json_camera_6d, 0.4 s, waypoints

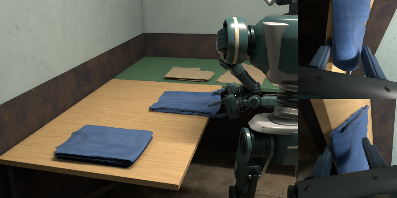R 312 58 1837, -89 22 39, -33 -91 -24, 53. L 367 -8 2031, -90 22 37, -32 -92 -22, 54. Base. Camera 1489, -3 -94 -33
{"right": {"position": [0.312, 0.058, 1.837], "rotation": [-0.304, 0.341, -0.890, -0.327, -0.914, -0.238], "gripper": 0.053}, "left": {"position": [0.367, -0.008, 2.031], "rotation": [-0.296, 0.318, -0.901, -0.318, -0.922, -0.221], "gripper": 0.054}, "base": [0.000, 0.000, 0.000]}

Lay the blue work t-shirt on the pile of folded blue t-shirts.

{"right": {"position": [0.313, 0.049, 1.834], "rotation": [-0.305, 0.341, -0.889, -0.327, -0.915, -0.239], "gripper": 0.048}, "left": {"position": [0.368, -0.018, 2.027], "rotation": [-0.297, 0.318, -0.901, -0.319, -0.922, -0.220], "gripper": 0.048}, "base": [0.000, 0.000, 0.000]}
